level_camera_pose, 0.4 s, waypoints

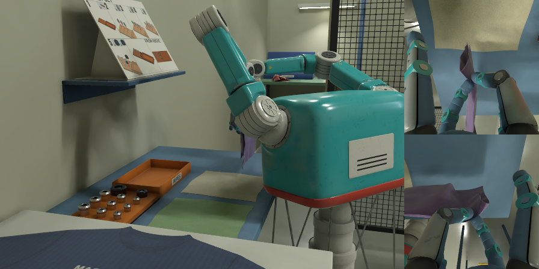R 205 320 1668, 0 100 0, 90 1 43, 0, tips 0 -6 121, 75 0 122, 0 7 121, -82 0 119. L 141 322 1491, 0 100 -2, -90 0 -43, 0, tips 0 9 120, 82 0 119, 0 -4 119, -76 0 122. Base. Camera 488, 0 22 98, 100 1 0
R551580667500600500590501543000t500500500i500500500m500500500r500500500 L535580623500600498410500457000t500500500i500500500m500500500r500500500 B500500500

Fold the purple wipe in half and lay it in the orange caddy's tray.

R551580667500600500598500520000t500509495m500486491r499500499 L535580623501600499402500480000t500493496i502500498m500511493
